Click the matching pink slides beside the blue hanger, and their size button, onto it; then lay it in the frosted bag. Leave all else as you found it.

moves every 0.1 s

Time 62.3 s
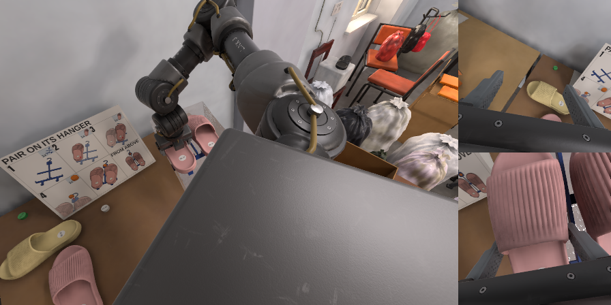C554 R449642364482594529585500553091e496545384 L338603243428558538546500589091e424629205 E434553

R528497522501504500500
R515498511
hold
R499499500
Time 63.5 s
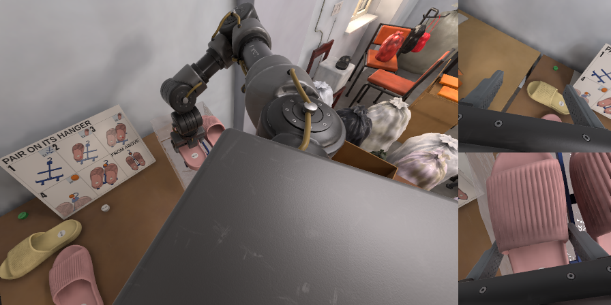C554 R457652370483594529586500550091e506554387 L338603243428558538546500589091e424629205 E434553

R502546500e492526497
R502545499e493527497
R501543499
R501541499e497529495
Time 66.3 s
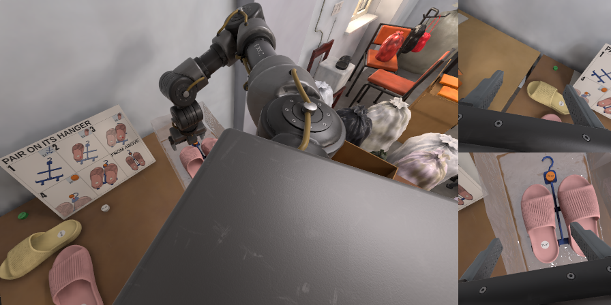C554 R457641370482594529586501551107e510550387 L338603243428558538546500589091e424629205 E434553

R501463501e501471499 Le500500500
R500479500
hold
hold
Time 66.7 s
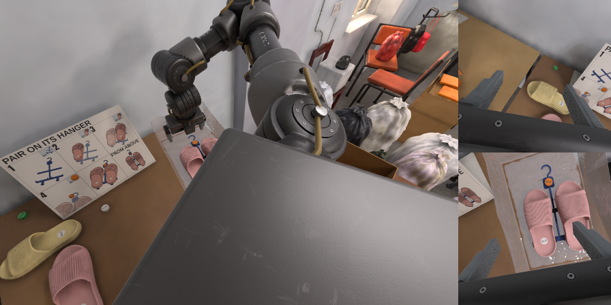C554 R457631370483594529586500551110e511542387 L338603243428558538546500589091e424629205 E434553

hold
R500500500 L500500499
hold
hold
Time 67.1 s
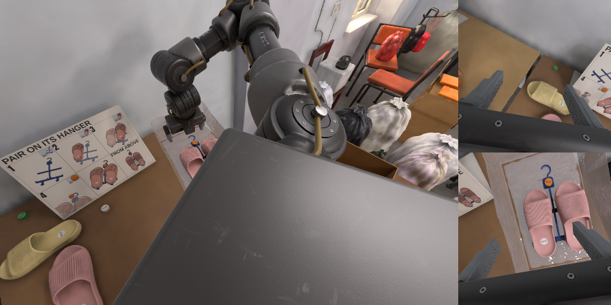C554 R457631370483594529586500550110e510542387 L338603243428558538546500589091e424629205 E434553

hold
hold
hold
hold
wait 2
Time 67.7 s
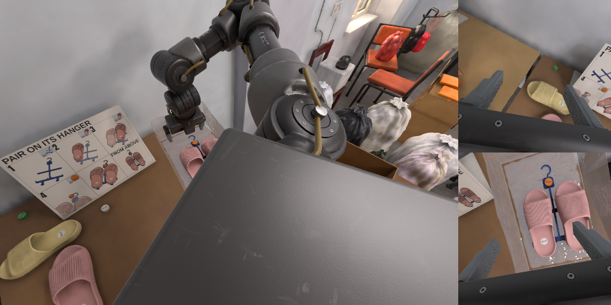C554 R457631370483594529586500550110e510542387 L338603243428558538546500589091e424629205 E434553

hold
L500500501
hold
hold
hold
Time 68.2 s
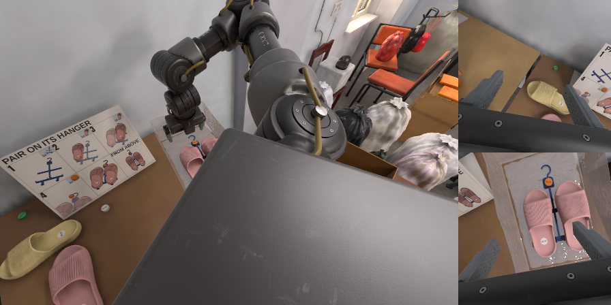C554 R457631370483594529586500550110e510542387 L338603243428558538546500589091e424629205 E434553

hold
hold
hold
hold
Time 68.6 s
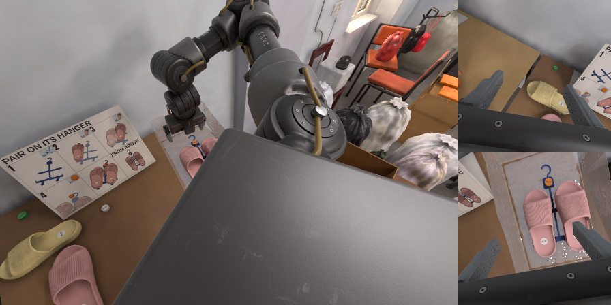C554 R457631370483594529586500550110e510542387 L338603243428558538546500589091e424629205 E434553

done
